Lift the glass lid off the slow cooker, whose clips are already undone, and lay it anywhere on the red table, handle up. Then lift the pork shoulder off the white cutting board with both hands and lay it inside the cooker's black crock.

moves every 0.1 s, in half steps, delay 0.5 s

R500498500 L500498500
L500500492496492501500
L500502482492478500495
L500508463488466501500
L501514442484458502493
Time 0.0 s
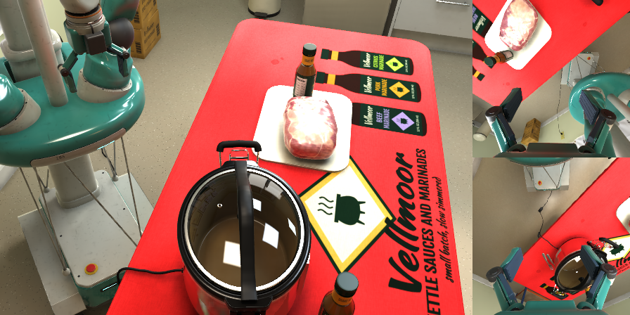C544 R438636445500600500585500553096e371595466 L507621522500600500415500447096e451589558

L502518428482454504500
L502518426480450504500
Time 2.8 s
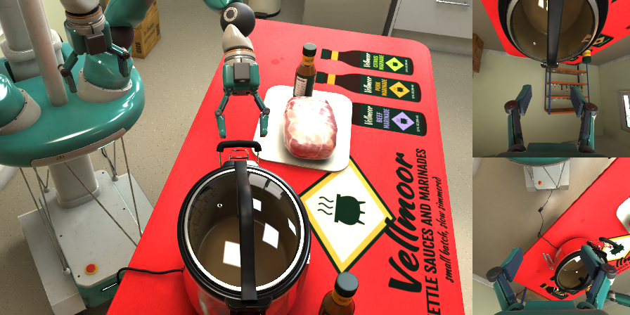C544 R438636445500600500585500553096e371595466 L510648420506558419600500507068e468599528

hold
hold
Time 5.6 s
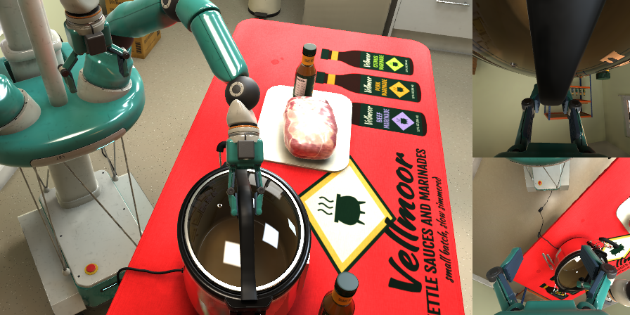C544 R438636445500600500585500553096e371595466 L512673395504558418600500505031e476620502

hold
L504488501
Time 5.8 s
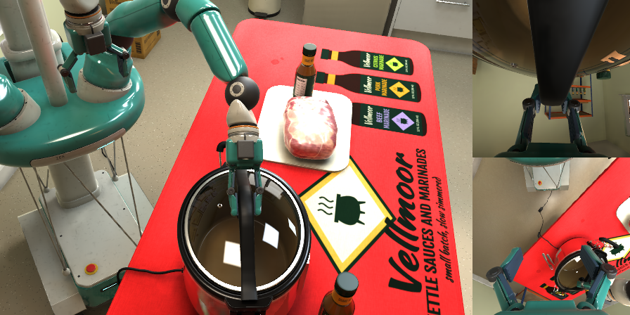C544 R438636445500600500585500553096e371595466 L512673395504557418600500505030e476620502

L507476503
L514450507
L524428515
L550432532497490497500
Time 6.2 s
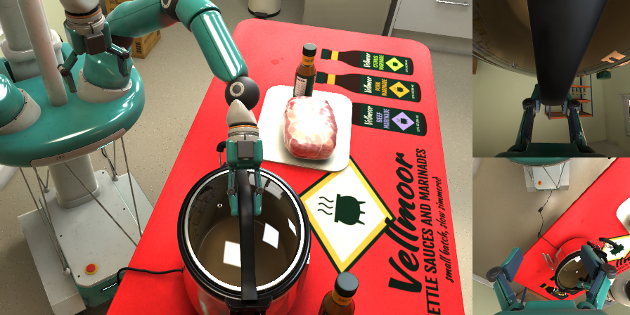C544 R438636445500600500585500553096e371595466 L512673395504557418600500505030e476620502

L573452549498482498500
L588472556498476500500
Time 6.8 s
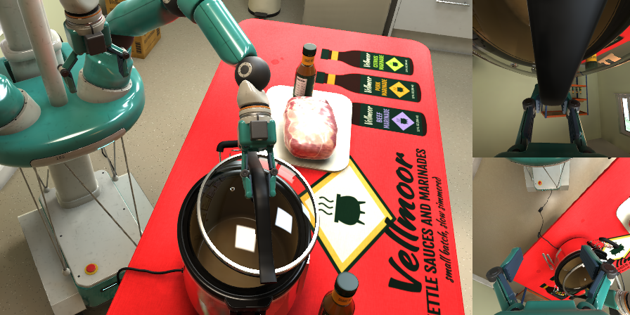C544 R438636445500600500585500553096e371595466 L521663399508558419599500510030e476618505

L595490559500470500500
L595492557500472498500
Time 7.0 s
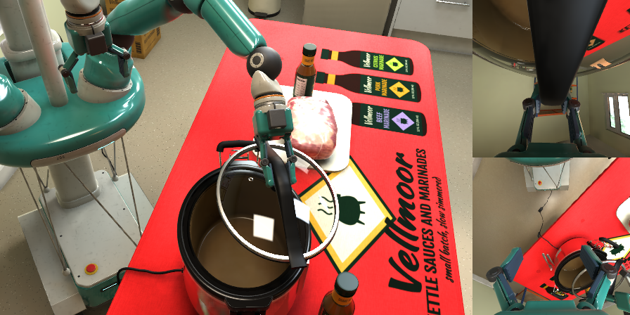C544 R438636444500600500585500553096e371595466 L532661406516558420598501520030e478617508

L595492557500472498500
L593500557500470498500
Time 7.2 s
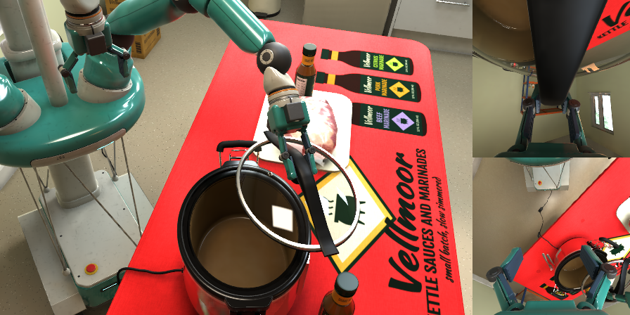C544 R438636444500600500585500553096e371595466 L542661411525558422595500531030e480618510

L588512554498472498500
L576536545498476498500
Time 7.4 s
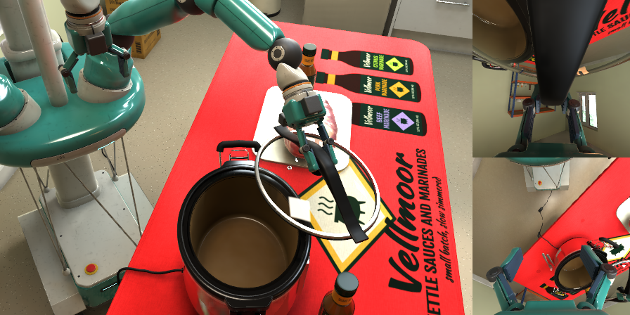C544 R438636444500600500585500553096e371595466 L553661418534558426591501542030e482620512

L561558536500480498500
L537578520500488500500
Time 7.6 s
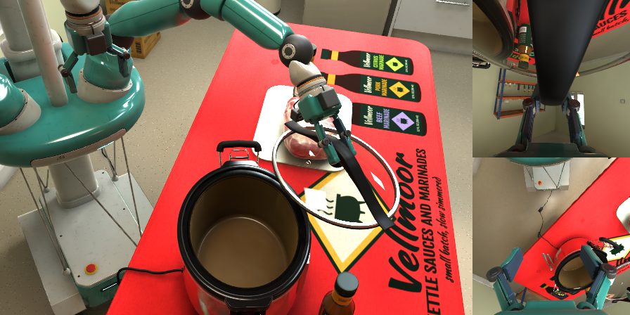C544 R438636444500600500585500553096e371595466 L564661424542558430586500551030e485623512

L517588511500494500500
L501592504
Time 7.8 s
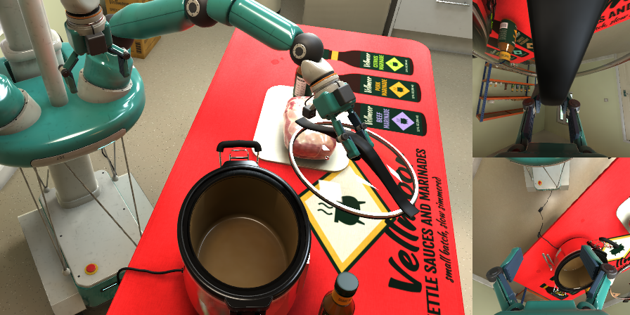C544 R438636445500600500585500553096e371595466 L575663430550558436579500561030e488628512

L494592499
L493594497500500500500
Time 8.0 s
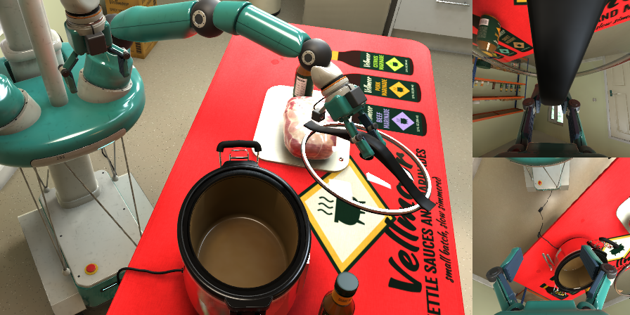C544 R438636445500600500585500553096e371595466 L583669434555557440574500568030e491634511

L493594497
L493590497
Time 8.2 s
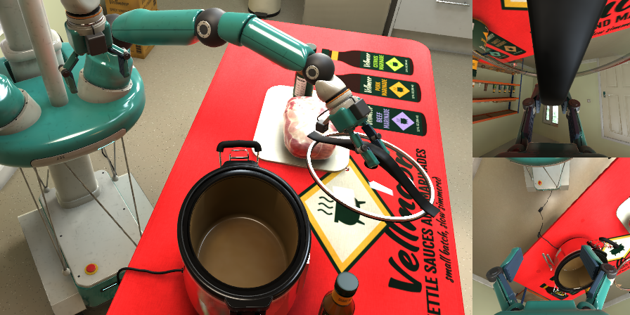C544 R438636444500600500585500553096e371595466 L587679436558557442571500571030e493640510

L494582499
L497560503
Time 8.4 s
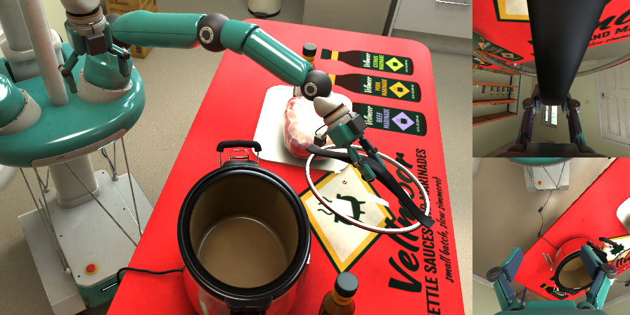C544 R438636445500600500585500553096e371595466 L587690436558557442570500571030e495644510

L497538503
L497516503
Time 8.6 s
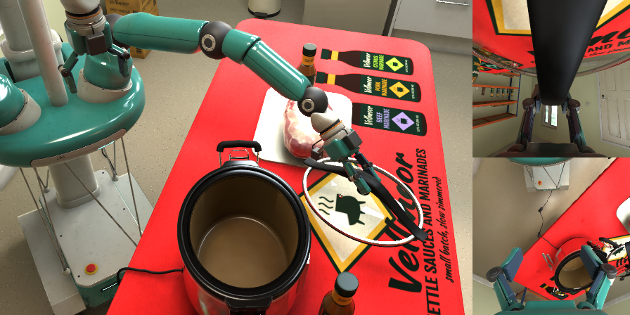C544 R438636444500600500585500553096e371595466 L587701436558557442570500571030e496649510

L497508503
L498498502
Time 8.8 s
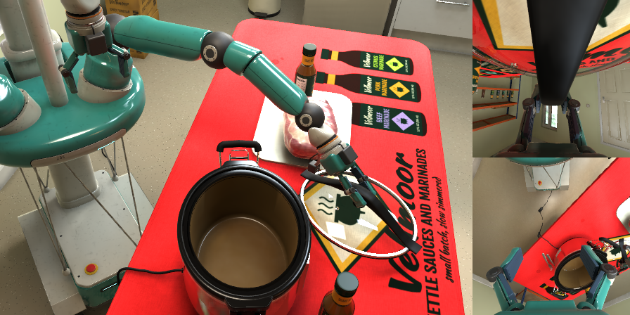C544 R438636444500600500585500553096e371595466 L587712435558557442570500571030e496655509

hold
hold
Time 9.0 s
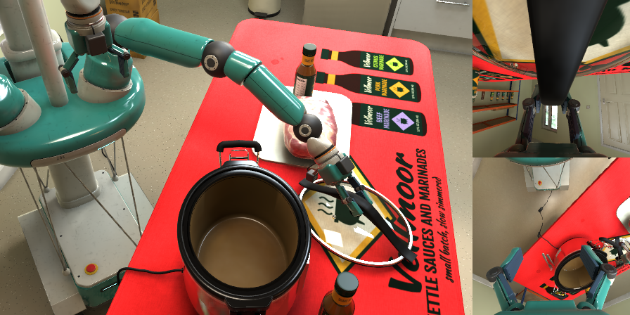C544 R438636444499600500585500553096e371595466 L587719435558557442570500571030e497661508

L498502502500500500532
hold
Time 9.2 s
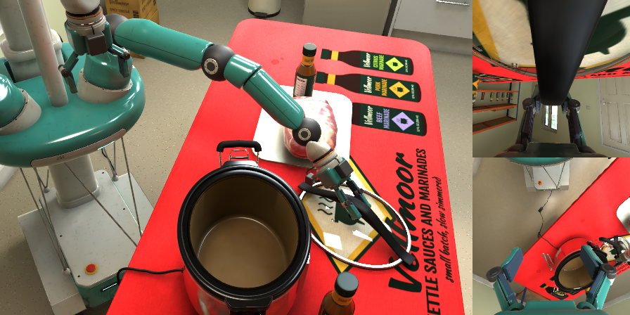C544 R438636444500600500585500553096e371595466 L587722435558557442570500571030e497664507

hold
hold
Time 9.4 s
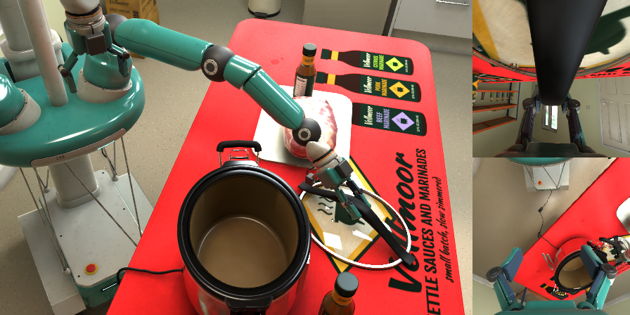C544 R438636445500600500585500553096e371595466 L587722435558557442570500571030e497664507

hold
hold
hold
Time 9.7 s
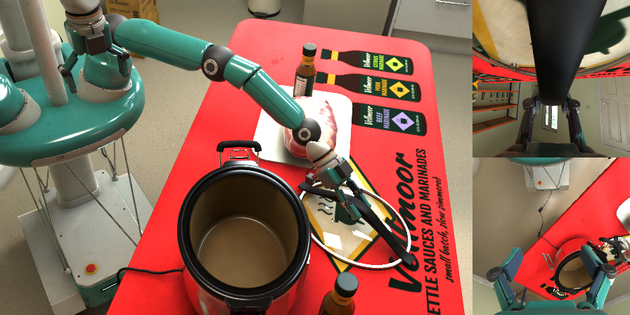C544 R438636445500600500585500553096e371595466 L587722435558557442570500571030e497664507

hold
L498492500
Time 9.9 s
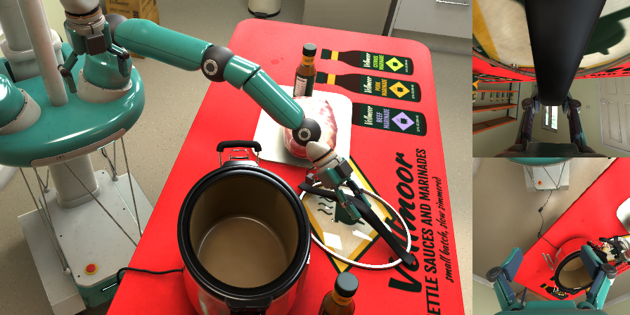C544 R438636445500600500585500553096e371595466 L587722435558557442570500571037e497665507

L497480503
L495464505
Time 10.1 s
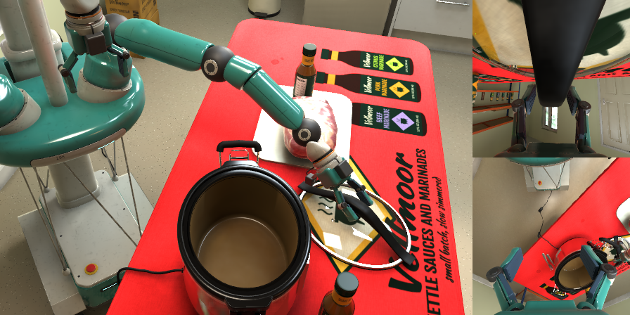C544 R438636445500600500585500553096e371595466 L587722435558557442570500571061e497665507

L493448506
L492436508507504496503
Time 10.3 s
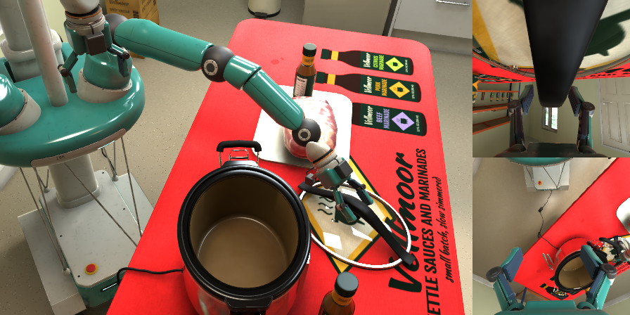C544 R438636445500600500585500553096e371595466 L586722435558557442570500571062e497665507

L490434512518512490500
L492436520529518485506
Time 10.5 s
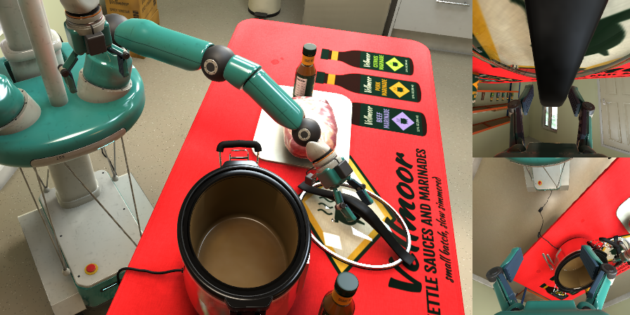C544 R438636445500600500585500553096e371595466 L586721435558557442570500571062e497664507

L494438530535522484500
L497444544539526481503
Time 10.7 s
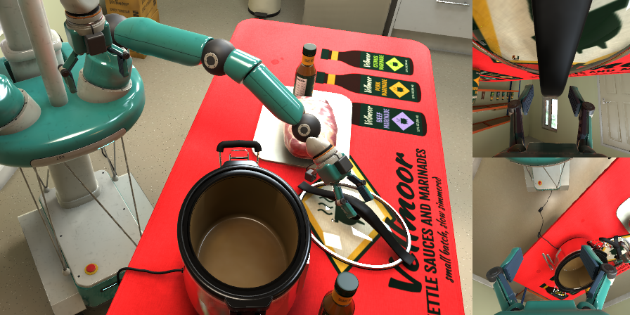C544 R438636445500600500585500553096e371595466 L586717436558557442570500571062e497660508

L499456560543530480500
L501464569547532481500
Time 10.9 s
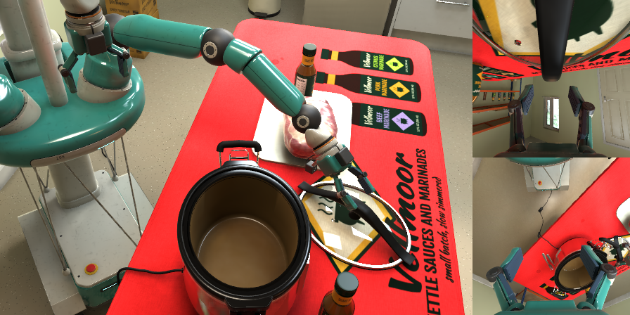C544 R438636445500600500585500553096e371595466 L585710436558558443572495569063e497653510

L502470573549536481500
L504474575549540481505
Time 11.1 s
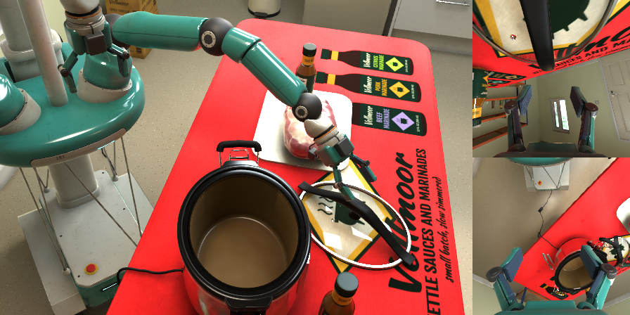C544 R438636445500600500585500553096e371595466 L584703439558561446576483562068e496647511

L504476575551542482500
L505478577554544484504
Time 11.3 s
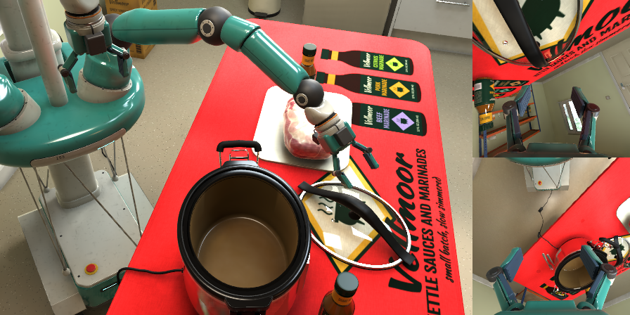C544 R438636445500600500585500553096e371595466 L584698444557565450581468550072e495641513

L505484577554546486500
L506488574553548488500
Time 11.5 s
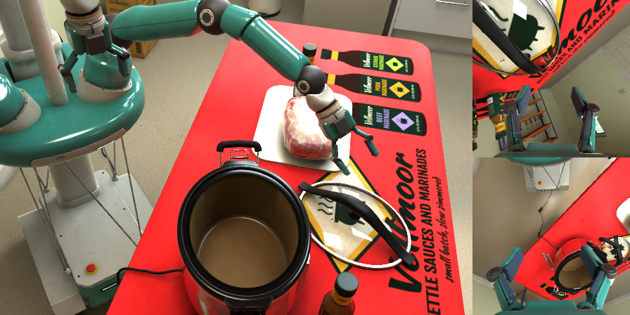C544 R438636445500600500585500553096e371595466 L584694452556569455583454532072e495636517

L509492576551550489503
L508496574549552491505
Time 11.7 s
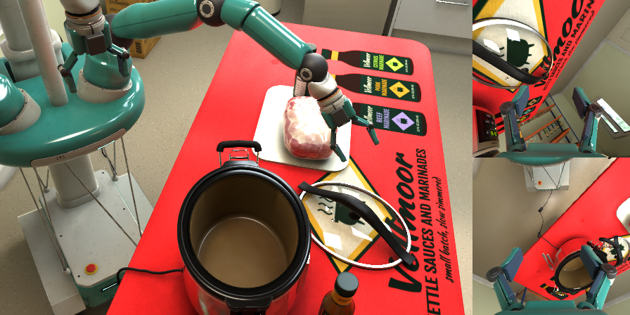C544 R438636445500600500585500553096e371595466 L585692460555574460582444509077e494632521

L510502574548550493500
L512506571546550496503
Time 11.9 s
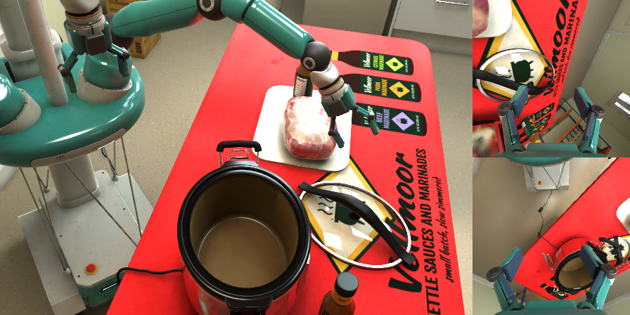C544 R438636445500600500585500553096e371595466 L585690469553578466578440483080e494630524

L512512571545548498500
L511516569541546499503
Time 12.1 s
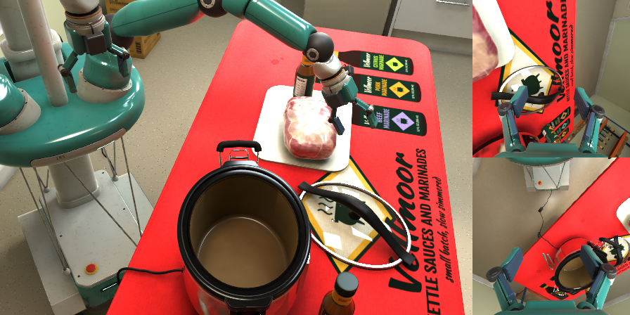C544 R438636445500600500585500553096e371595466 L586689477551582472570442457081e494629526

L511516569539544501500
L513516569535542502503
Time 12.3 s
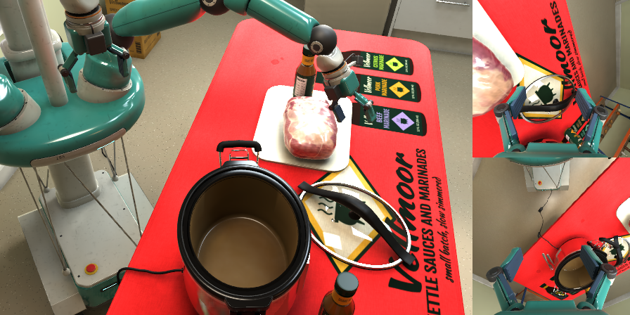C544 R438636445500600500585500553096e371595466 L587689485548585478557450434085e495628528

L513518567530538504500
L511514557523530503500
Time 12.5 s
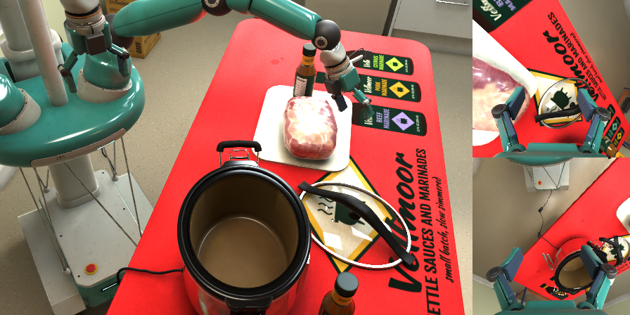C544 R438636445500600500585500553096e371595466 L589690493546587484542463417088e496630530

L507508539517522502500
L503502524511514502500
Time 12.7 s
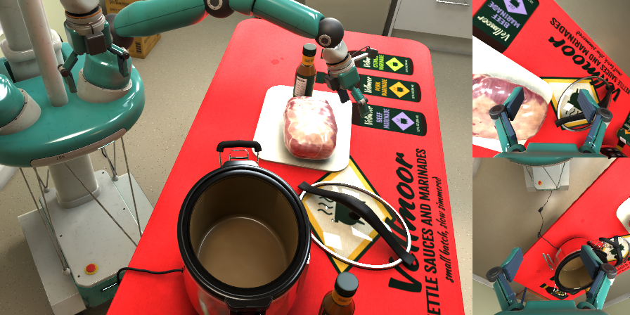C544 R438636445500600500585500553096e371595466 L590693501544589490527476407091e497632531

hold
hold
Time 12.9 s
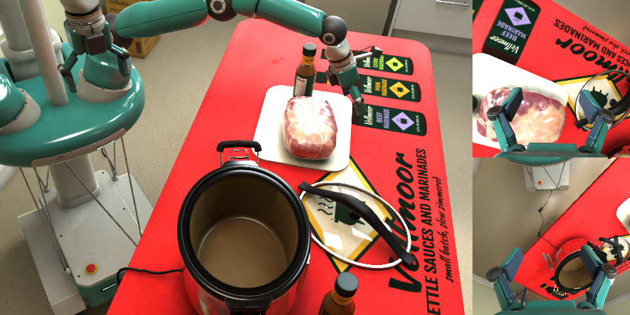C544 R438636445500600500585500553096e371595466 L592695509541591495512489401094e499635533

hold
hold
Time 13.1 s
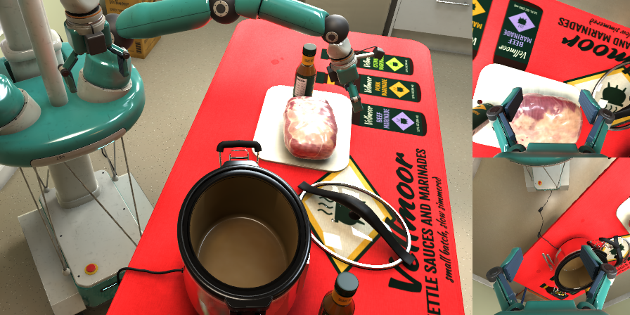C544 R438636445500600500585500553096e371595466 L593696514540592497501497400094e500638534

hold
R500500500 L500502500
